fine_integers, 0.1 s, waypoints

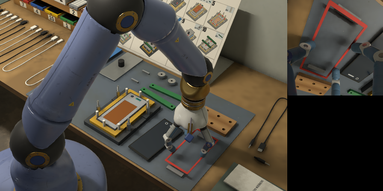R 416 -155 36, 0 0 -100, -1 100 0, 74, tips 0 -50 147, 36 23 146, -36 23 146. Base. Camera -268 -530 865, 60 47 -65, 63 -78 2
41566,-15480,3618,86,-31413,-8,7408,0,-5039,14680,3588,2265,14619,-3570,2269,14602,0,0,0

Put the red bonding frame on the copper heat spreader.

41711,-14145,6847,94,-31402,-17,5935,0,-4500,14657,3375,1943,14573,-3370,1948,14558,9,-17,-9
